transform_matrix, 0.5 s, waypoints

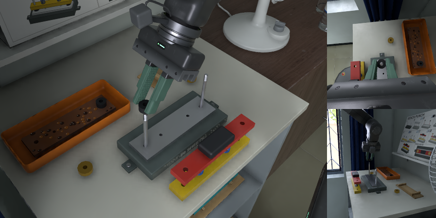R 505 137 155, 13 49 -86, 97 -26 0, 21. Camera 273 478 576, 34 -59 -73, -85 -53 3
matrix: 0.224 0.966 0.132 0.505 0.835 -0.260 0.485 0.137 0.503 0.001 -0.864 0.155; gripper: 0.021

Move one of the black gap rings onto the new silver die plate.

matrix: 0.224 0.966 0.133 0.505 0.835 -0.260 0.485 0.137 0.503 0.002 -0.865 0.102; gripper: 0.000
